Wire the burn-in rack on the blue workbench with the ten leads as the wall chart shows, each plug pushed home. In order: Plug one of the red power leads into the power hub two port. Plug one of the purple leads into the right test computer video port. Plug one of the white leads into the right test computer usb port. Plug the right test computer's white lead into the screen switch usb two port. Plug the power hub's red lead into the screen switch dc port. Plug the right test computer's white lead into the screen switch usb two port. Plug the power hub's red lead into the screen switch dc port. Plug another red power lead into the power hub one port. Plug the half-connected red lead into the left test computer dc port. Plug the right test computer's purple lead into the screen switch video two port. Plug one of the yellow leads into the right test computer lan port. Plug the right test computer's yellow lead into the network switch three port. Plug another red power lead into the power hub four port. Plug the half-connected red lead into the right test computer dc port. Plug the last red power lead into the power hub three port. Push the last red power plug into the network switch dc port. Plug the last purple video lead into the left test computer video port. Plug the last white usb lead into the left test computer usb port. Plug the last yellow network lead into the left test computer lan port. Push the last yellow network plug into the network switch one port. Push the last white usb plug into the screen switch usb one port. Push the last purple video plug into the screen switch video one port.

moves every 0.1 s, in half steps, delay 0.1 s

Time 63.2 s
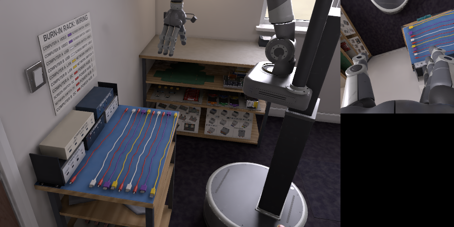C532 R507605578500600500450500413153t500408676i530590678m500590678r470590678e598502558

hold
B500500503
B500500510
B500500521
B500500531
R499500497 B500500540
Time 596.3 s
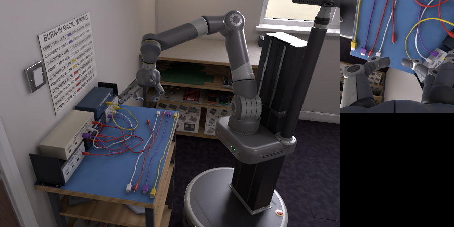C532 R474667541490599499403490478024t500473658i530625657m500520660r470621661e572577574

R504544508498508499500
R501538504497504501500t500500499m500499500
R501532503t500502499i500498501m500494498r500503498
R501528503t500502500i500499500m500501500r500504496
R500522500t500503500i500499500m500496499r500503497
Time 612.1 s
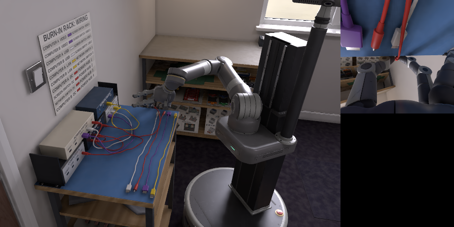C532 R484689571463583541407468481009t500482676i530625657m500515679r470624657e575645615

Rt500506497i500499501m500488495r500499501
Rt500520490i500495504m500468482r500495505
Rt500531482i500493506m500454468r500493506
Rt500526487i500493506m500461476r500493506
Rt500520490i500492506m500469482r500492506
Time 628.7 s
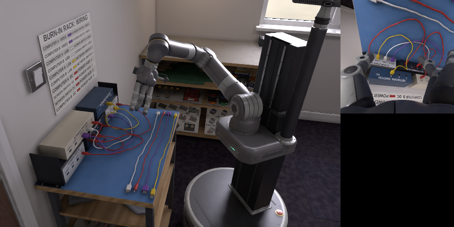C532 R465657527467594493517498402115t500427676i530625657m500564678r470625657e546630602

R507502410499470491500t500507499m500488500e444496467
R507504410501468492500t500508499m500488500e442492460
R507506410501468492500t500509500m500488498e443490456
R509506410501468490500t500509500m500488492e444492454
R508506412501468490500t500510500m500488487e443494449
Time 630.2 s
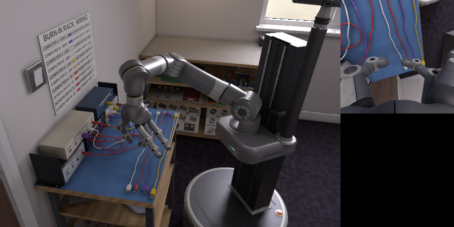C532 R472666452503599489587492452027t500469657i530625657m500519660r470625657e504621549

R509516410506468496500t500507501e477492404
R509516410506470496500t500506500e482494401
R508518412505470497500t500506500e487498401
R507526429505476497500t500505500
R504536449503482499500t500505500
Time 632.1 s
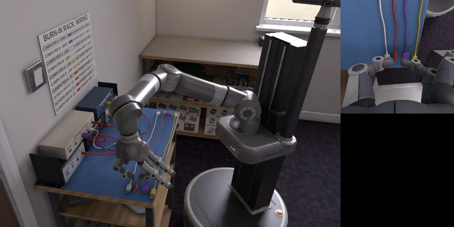C532 R475680428510600498598490482014t500480658i530623659m500517660r470623659e498624524

R505536535e495524540
R505536523
R501532509
R499520502
hold
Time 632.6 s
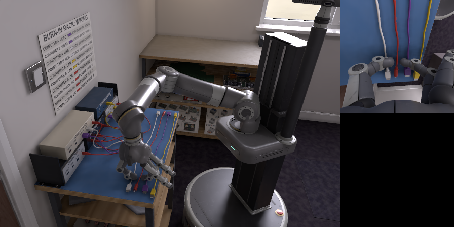C532 R476689434510600498598490483013t500481657i530623659m500517660r470623659e497629530

hold
Rt500504501i500502498m500495500r500502498
hold
Rm500495500
Rt500498501m500495500
Rm500495500
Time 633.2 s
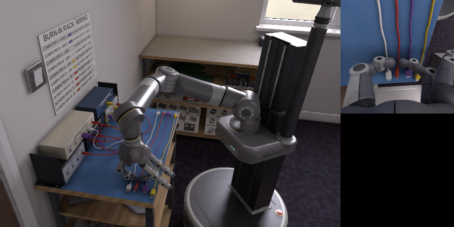C532 R476689434509600498598491483006t500483657i530622659m500512660r470622660e497629530

Rm500495500
Rm500495500
Rt500499501m500495500
Rt500501500m500499499
Rt500504499i500501499m500496497r500501499
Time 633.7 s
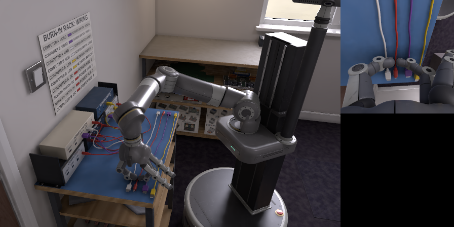C532 R476689434509600498598491483000t500481657i530622659m500505660r470622660e497629530

Rt500506499i500496503m500494496r500497503
Rt500506499i500493506r500493506
R504504499i500492506m500494497r500491507
Ri500494504r500492506
R504498499i500495503r500494505
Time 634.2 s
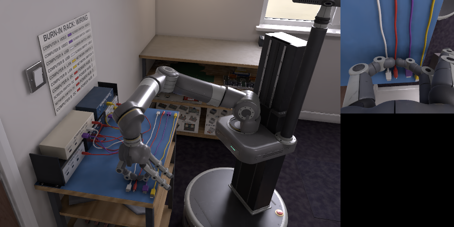C532 R476689434509600498598491483000t500483657i530613667m500504659r470614666e497629530

R504476499t500506498i500494504m500493496r500495503
R504458489i500493504e505480485
R497460457499498496500i500493504e501486452
R493482432498498493500e497496425
R492512430500498494500i500495502e497508427
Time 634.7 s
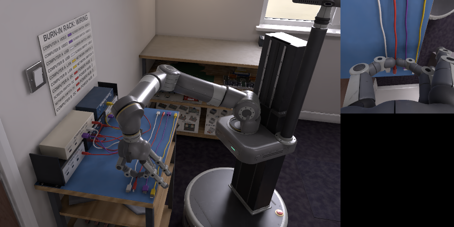C532 R476681428512599498598488484000t500484658i530603673m500505660r470602674e498626520

R494526443i500496502e497518440
R494526456i500496502
R496516469i500496502
R497506484
hold
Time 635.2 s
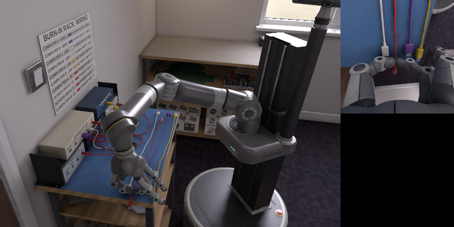C532 R474687415514599499598486484000t500484658i530597676m500505660r470602674e497629509

Ri500498500
R499500502
Ri500499500
hold
hold
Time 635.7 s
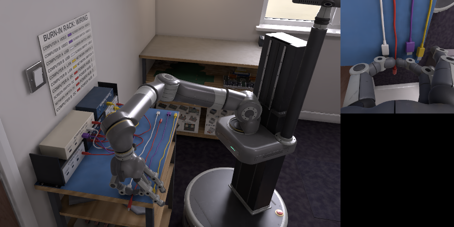C532 R474687415514599498598486484000t500484658i530594676m500505660r470602674e497629509

Rr500503498
Rt500504499i500507497m500496497
Rt500500499i500516491m500505499r500512492
Rt500497500i500522487m500512500r500519486
Rt500496500i500517489m500512500r500519487
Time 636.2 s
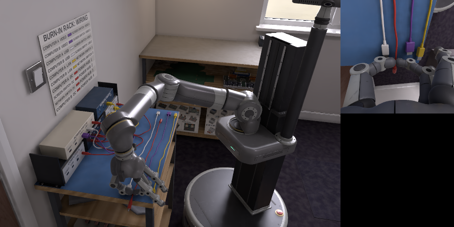C532 R474687415514599498598486484002t500484657i530609669m500509659r470608670e497629509

Rt500496501i500513491r500513490
Ri500510492r500506495
Rr500507494
R500498500
R501482498
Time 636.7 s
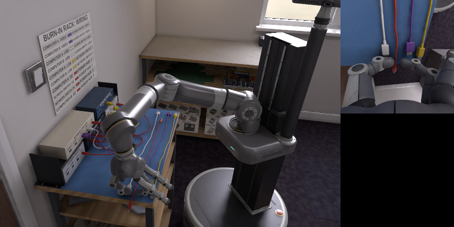C532 R474687415514599498598486484015t500480658i530624657m500518660r470623658e497629509

R500462494499500502500
R494454473501500511500
R490458453503500518500e517472449
R492468449504500518500
R492480461504500514500
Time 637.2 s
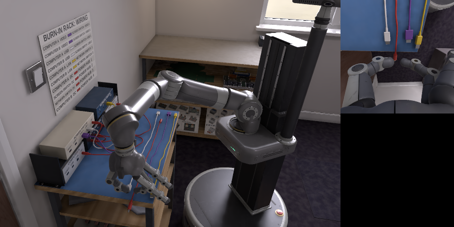C532 R472676407504600500599496484015t500480658i530624657m500518660r470625657e501621499

R494490481501500509500
R498498493
hold
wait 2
Rt500494507m500507507
Rt500474518m500528518
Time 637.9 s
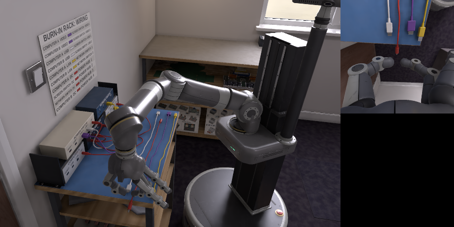C532 R471675404500600500599500484017t500479659i530624657m500519662r470625657e502620496

Rt500450521m500554520
Rt500442512m500561509
Rt500455502m500543500
Rt500473496m500522496
Rt500485496
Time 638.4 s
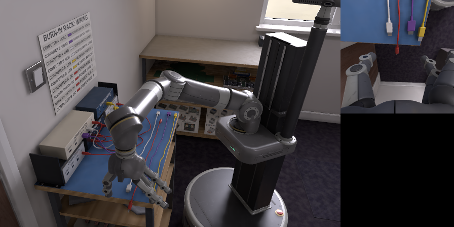C532 R471675404500600500599500484144t500418679i530624657m500586679r470625657e502620497

hold
hold
Re506486502
Re512470502
Re519460500
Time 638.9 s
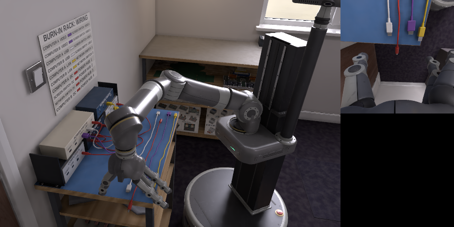C532 R471675404500600500599500484153t500408676i530624657m500590678r470625657e504617496

Re520462498
Re522460497
Re523460495
Re525462496
Re526464492
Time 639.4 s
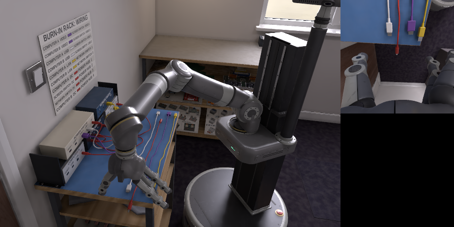C532 R471675404500600501599500484153t500407676i530624657m500590678r470625657e510606495

Re527466490
Re527466488
Re528468486
Re530470485
Re530472485
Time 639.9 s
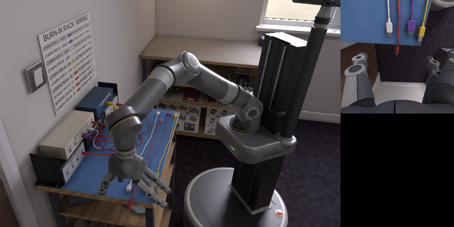C532 R471675404500600500599500484153t500407676i530624657m500590678r470625657e517597491

Re529474482
Re530476480
Re530478480
Re524484485
hold
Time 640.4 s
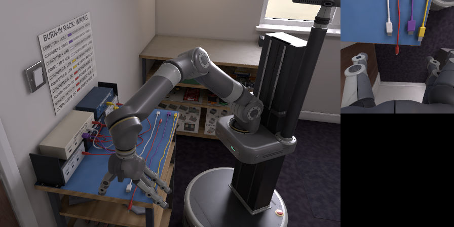C532 R471675404500600500599500484153t500407676i530624657m500590678r470625657e525591485

hold
Rt500501500m500499500
R499500502497500501500t500510500m500490500
R501502503493500502500t500512500m500488500
R501502504491498501500t500511500m500488500
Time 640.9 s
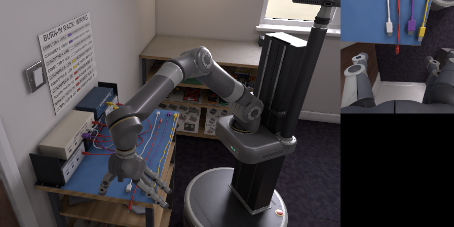C532 R471675404499600499599500484147t500413676i530624657m500583678r470625657e525590487

R501502504491498501500t500509500m500489500
R501502504489500501500t500507500m500488500
R501504504487498502500t500506500m500489500
R500506506487498502500t500506499m500489500
R503504505485498501500t500507499m500488500
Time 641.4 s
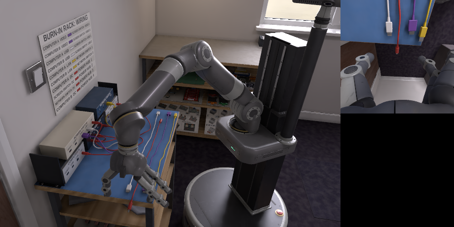C532 R471676405498599489599500486117t500426677i530624657m500565678r470625657e526586495

R500504506482498503500t500508500m500488500
R499506508482498503500t500509500m500488500
R501506509483498501500t500509500m500488500
R502504507482498503500t500509500m500488500
R502506507482498503500t500509500m500488500
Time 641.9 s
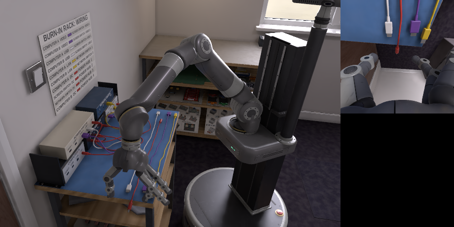C532 R472678407496596473599500487087t500437676i530624657m500547678r470625657e526583505

R502508507481498500500t500510500m500488500
R500506506481496500500t500510500m500488500
R500506506482496503500t500509500m500488500
R502506507482498503500t500511500m500488500
R502506507483498501500t500512500m500495500
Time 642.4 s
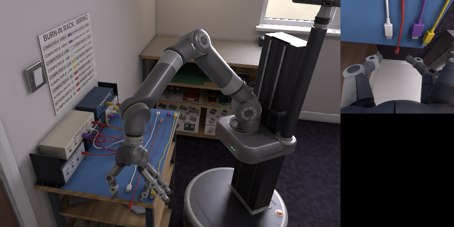C532 R472680408495590458599501490056t500450676i530624657m500529678r470625657e525582516

R500506506485498501500t500512500m500494500
R501506504487498502500t500512500
R501504504489498501500t500513500
R501504504489500501500t500513500
R499504504489500501500t500504499m500494498
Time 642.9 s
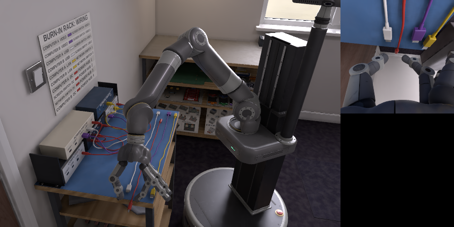C532 R472681409495584447600501491031t500468676i530624657m500522678r470625657e523584524

R501502503492498499500t500512496i500495504m500480492r500497503
R499502504t500503499i500501500m500498499r500500499
R500500500496500501500t500510497i500497503m500491496r500498502
R502500501t500500501i500502498m500512504r500502498
hold
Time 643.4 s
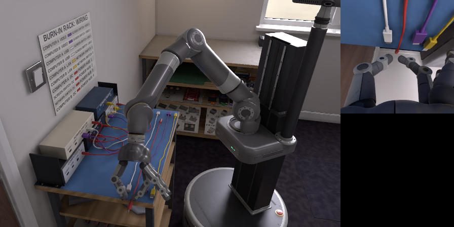C532 R472681409494581441600500491010t500478674i530623659m500511674r470624658e522586528

Ri500502498
Rt500499501r500503497
Rt500499501
hold
hold
R499514497503500499500
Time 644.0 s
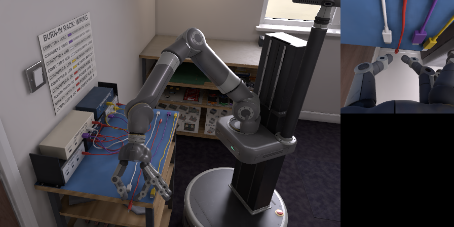C532 R472682410495581442600500491023t500476676i530625657m500522678r470622659e522586528

R498528493504500499500
R496532492506500500500
R497526495506500500500
R497514497
hold
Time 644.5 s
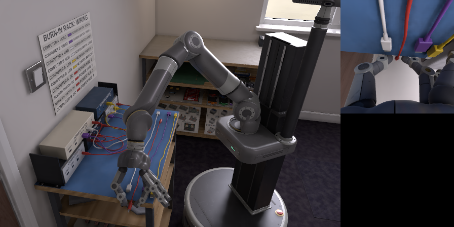C532 R471688408495583445600500491023t500476676i530625657m500522678r470622659e520588523

hold
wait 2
Rt500505500m500495500r500503498
hold
Rt500505500
Rt500505500m500495500
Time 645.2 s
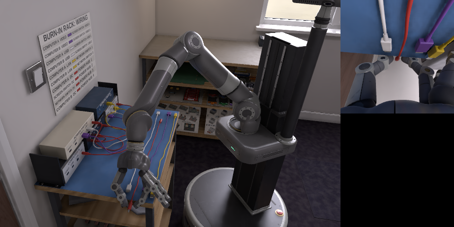C532 R472688408495583445600500491017t500479676i530625657m500519678r470624658e520588523

Rt500505500m500495500
Rt500505500m500494500
Rt500505500m500494500
Rt500506497i500499501m500489495r500499501
Rt500520490i500495504m500468483r500494505
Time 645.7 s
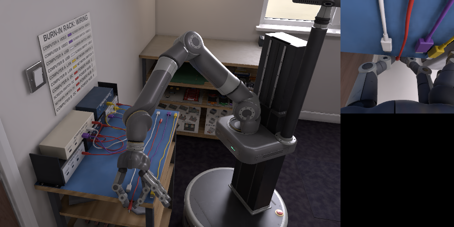C532 R471688408495583445600500491009t500484676i530625657m500516679r470625657e520588523

Rt500531481i500493506m500452467r500493506
Rt500534479i500492506m500449463r500492506
R502500501t500534480i500492506m500449463r500492506
Ri500492506m500448463r500492506
Ri500492505r500492505
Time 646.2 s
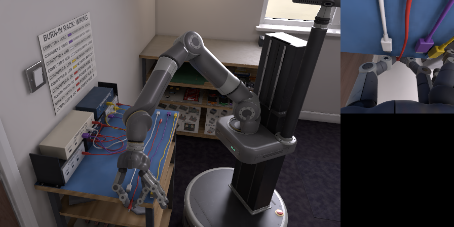C532 R472688408495583445600500491004t500487674i530615665m500514678r470614665e520588523

Ri500492505r500492505
Ri500514489r500516488
Ri500515489r500516488
Ri500514490r500515488
Ri500507494
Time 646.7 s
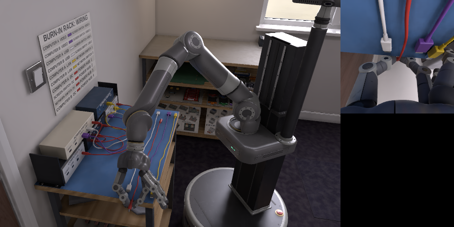C532 R472688408495583445600500491004t500487674i530621659m500514678r470622659e520588523

hold
hold
Ri500503497
hold
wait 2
R501476503503500499500
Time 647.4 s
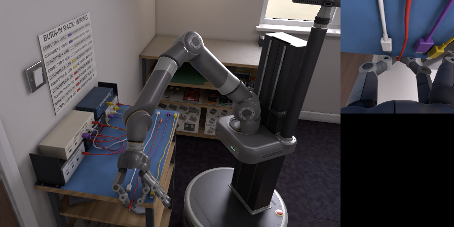C532 R472688408495583445600500491004t500487674i530624658m500514678r470626656e520588523

R501450504504500499500
R501426504504500501500
R497414508504500499500
R496402518504500499500
R492398531504502499500
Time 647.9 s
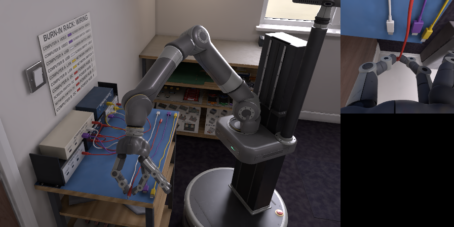C532 R471668411495586448600500491004t500487674i530624658m500514678r470626656e528580525

R486408554504512499500
R479426575503526499500
R478458592501544498500
R477488600500556500500
R479500602500560500500
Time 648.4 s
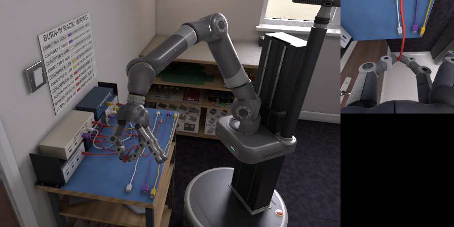C532 R466652432480586454592500460004t500487674i530624658m500514678r470626656e549567530

R477500602502562501500
R477500602502562501500
R477500600503562499500
R477500602503562499500
R475500601502560501500
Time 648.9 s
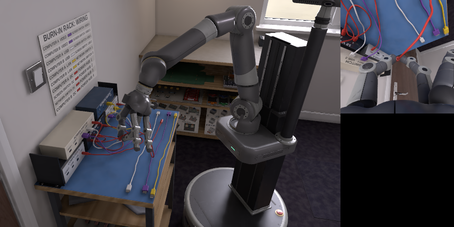C532 R459652461458587473553500415004t500487674i530624658m500514678r470626656e571559522

R475498599502560501500
R475500601502562501500
R474508599502560507500
R473518594503552511500
R479524565501532515500
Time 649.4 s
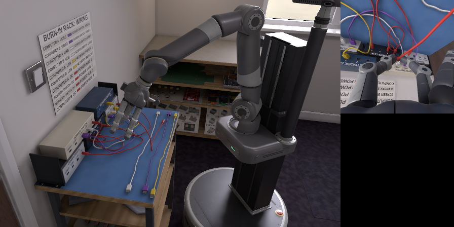C532 R451654489446584500500500400004t500487674i530624657m500514678r470626656e575559519

R485528533503514516500
R490528518503504516500
R489528515503502518500
R490528518503502518500
R491528514503502518500
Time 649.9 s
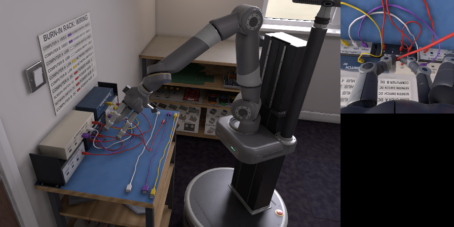C532 R447661497434575506491501400004t500487674i530624657m500514678r470626656e573559520

R488530511503500516500
R487530508503498511500
R487528508503498511500
R487528508503500511500
R485528506503500511500
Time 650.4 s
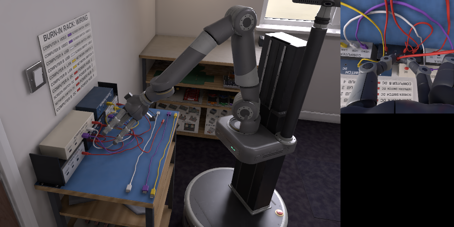C532 R444669500426567508491502400004t500487674i530624657m500514678r470626656e567560521

R479536506503500509500
R471542505502498507500
R469542504503498505500
R475536504503500505500
R485522501503500503500
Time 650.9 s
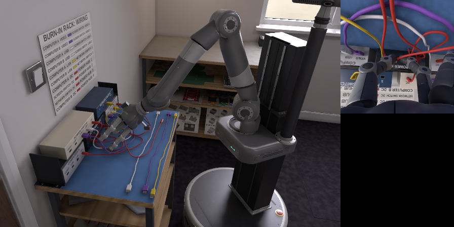C532 R437680501422562509491504400004t500487674i530624657m500514678r470626656e552565525

hold
hold
hold
hold
hold
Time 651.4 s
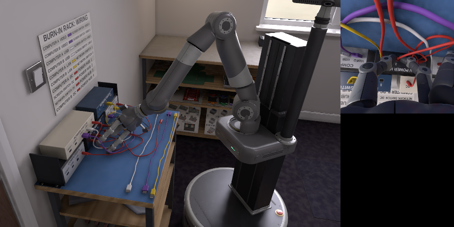C532 R436681501422562509492505400004t500487674i530624657m500514678r470626656e551566525

hold
hold
R489502501499500502500
R478502501
R476502503
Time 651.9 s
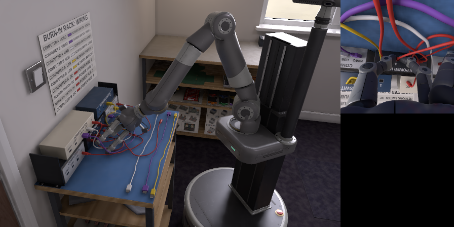C532 R434681502421561509492504400004t500487674i530624657m500514678r470626656e549567526

R480500502
R482500503
R484502503
R482502503
R478502503
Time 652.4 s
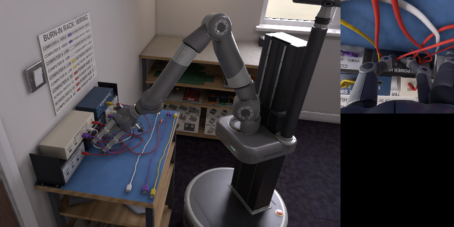C532 R430681502421561509492504400004t500487674i530624657m500514678r470626655e546568526

R475504504
R473504504
R478504503
hold
R480504502
hold
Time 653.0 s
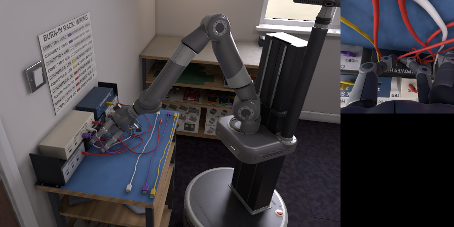C532 R428681502421561508493504400004t500487674i530624657m500514678r470627655e545569527

hold
R487502502
R494502500
R498502499
R503502499
R503502499
